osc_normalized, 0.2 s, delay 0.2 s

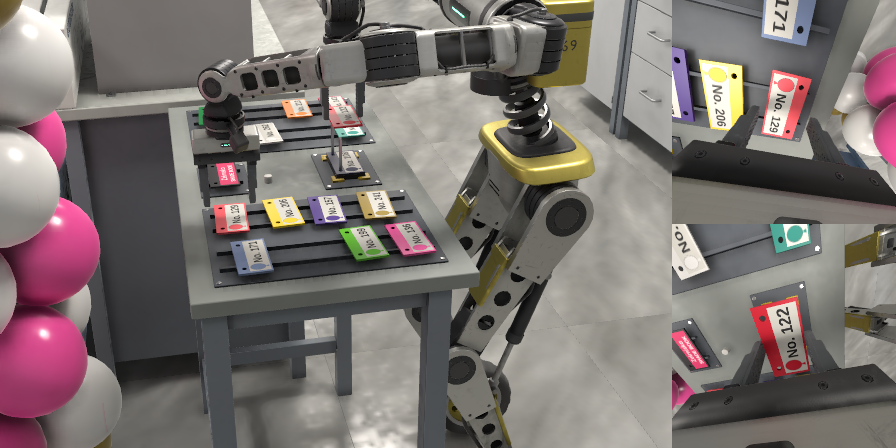R 331 -25 111, 0 0 -100, -100 1 0, 55. L 575 186 52, 0 0 -100, 100 -4 0, 67. Base. Camera 678 1692 765, -17 -87 -46, -98 20 -1

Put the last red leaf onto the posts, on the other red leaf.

[-0.001, 0.048, -0.032, 0.000, 0.000, 0.000, 0.11, 0.000, -0.002, -0.077, 0.000, 0.000, 0.000, -0.22, 0.000, 0.000, 0.000]
